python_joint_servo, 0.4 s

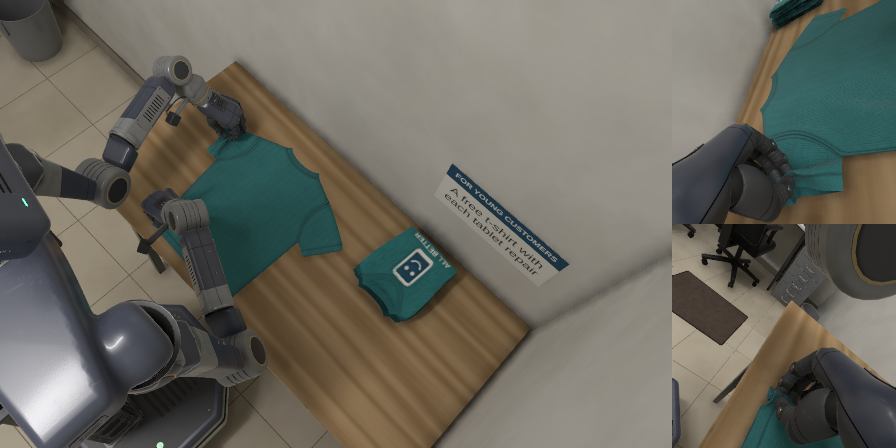R joints 19 27 -82 94 43 -63 -28, 298 116 814, 0 1 -100, 0 100 1, 0, tips 16 48 118, 22 60 124, 4 60 123, -12 59 122, -28 61 109. L joints 0 36 22 61 24 -85 -76, 570 194 814, 0 -1 -100, -53 85 -1, 0, tips 17 -45 119, 20 -60 124, 4 -57 123, -12 -58 122, -28 -60 109. Torso joints 612. Base. Camera 100 -472 2163, 34 20 -92, 69 -71 10
right.servo_j([0.338, 0.465, -1.433, 1.649, 0.751, -1.107, -0.482])
right.gripper.move(0.000)
right.move_thumb(0.016, 0.048, 0.118)
right.move_index(0.022, 0.060, 0.124)
right.move_middle(0.004, 0.060, 0.123)
right.move_ring(-0.012, 0.059, 0.122)
right.move_little(-0.028, 0.061, 0.109)
left.servo_j([-0.008, 0.621, 0.379, 1.064, 0.418, -1.487, -1.333])
left.gripper.move(0.000)
left.move_thumb(0.017, -0.045, 0.119)
left.move_index(0.020, -0.060, 0.124)
left.move_middle(0.004, -0.057, 0.123)
left.move_ring(-0.012, -0.058, 0.122)
left.move_little(-0.028, -0.060, 0.109)
torso.move(0.612)
base.move(0.000, 0.000, 0.000)

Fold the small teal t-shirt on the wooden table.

right.servo_j([0.356, 0.459, -1.443, 1.647, 0.751, -1.114, -0.493])
right.move_thumb(0.019, 0.068, 0.107)
right.move_index(0.020, 0.039, 0.117)
right.move_middle(0.004, 0.052, 0.121)
right.move_ring(-0.012, 0.056, 0.122)
right.move_little(-0.028, 0.057, 0.109)
left.servo_j([-0.013, 0.627, 0.375, 1.043, 0.411, -1.473, -1.330])
left.gripper.move(0.001)
left.move_thumb(0.020, -0.069, 0.107)
left.move_index(0.020, -0.040, 0.117)
left.move_middle(0.004, -0.049, 0.121)
left.move_ring(-0.012, -0.055, 0.122)
left.move_little(-0.028, -0.057, 0.109)
